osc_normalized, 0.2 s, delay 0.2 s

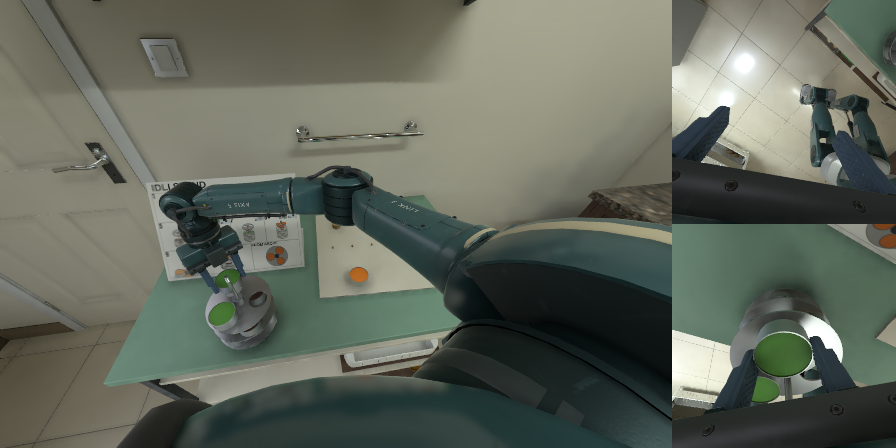R 500 -13 148, -17 -2 -98, 17 -99 0, 54. L 277 401 502, 0 0 -100, 0 -100 0, 110. Base. Head -34 41. Camera 99 -47 597, 62 -42 -66, -56 -83 0

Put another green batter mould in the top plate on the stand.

[-0.004, -0.003, -0.032, 0.000, 0.000, 0.000, 0.20, 0.000, 0.000, 0.000, 0.000, 0.000, 0.000, -1.00, 0.000, 0.000, 0.000, 0.000, 0.000]
